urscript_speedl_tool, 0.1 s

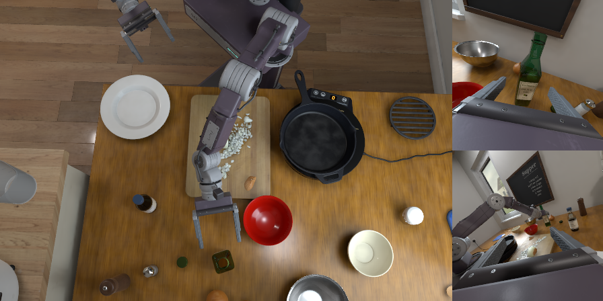R -221 943 612, 52 7 -85, -84 21 -50, 110. L -12 1073 15, 15 43 -89, -99 0 -17, 106. Camera 1224, 1 96 27, 100 -1 0

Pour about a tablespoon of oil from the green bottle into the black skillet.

speedl(in_tool([0.000, 0.000, 0.000, 0.00, 0.00, 0.00]), a=5) # right
rq_move(0) # right
speedl(in_tool([-0.001, 0.001, 0.151, -0.02, 0.02, 0.02]), a=5) # left
rq_move(9) # left
